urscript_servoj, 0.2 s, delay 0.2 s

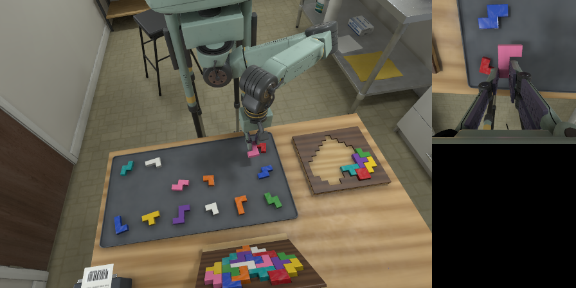R joints -81 104 64 131 62 99 -57, 537 66 79, 0 -1 -100, 4 -100 1, 16. Torso joints 589. Base. Camera 942 -56 704, -56 0 -83, 14 98 -10
servoj([-1.4219, 1.8128, 1.1168, 2.2778, 1.0765, 1.7337, -0.9968])
rq_move(220)
set_torso([0.589])
set_base([0.000, 0.000, 0.0000])

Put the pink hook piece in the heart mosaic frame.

servoj([-1.6100, 1.8342, 1.2278, 2.0640, 1.1682, 1.7361, -0.5454])
rq_move(235)
